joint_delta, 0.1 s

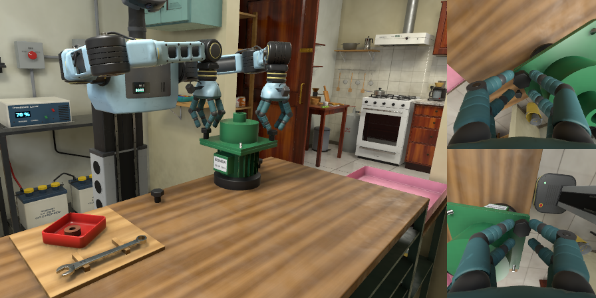R joints 96 16 -85 103 -83 94 81, 387 19 1076, 0 1 -100, -100 -10 0, 22, tips 19 -18 131, 19 19 131, -19 19 131, -19 -19 131. L joints 99 32 -93 79 -83 94 -81, 547 158 1076, 0 0 -100, -61 -79 0, 23, tips 19 19 131, 19 -19 131, -19 -20 131, -19 19 131. Torso joints 750. Base. Camera 1072 -701 1253, -63 74 -25, 76 65 3

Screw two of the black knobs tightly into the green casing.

R487498511500488510087501t500500499i500501500m500500500r500499500 L508501486500509491912501t500500500i500500500m500500500r500500500 T501 B500500500
